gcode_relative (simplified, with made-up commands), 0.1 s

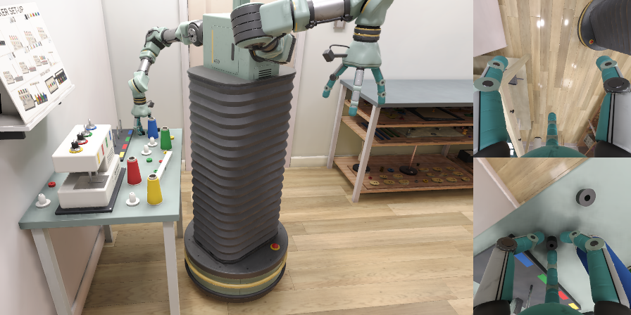R 233 -473 18, -1 0 -100, 9 100 0, 30, tips 0 -23 147, 20 12 147, -20 12 146. L 164 586 440, 0 0 -100, 0 -100 0, 142, tips 0 82 147, 71 -41 147, -71 -41 147. Base. Camera 956 997 698, -61 -65 -46, -74 67 3

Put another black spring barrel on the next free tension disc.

T1 G91 G1 X0.0 Y0.0 Z0.0 A0.0 B0.0 C0.0 S30.6
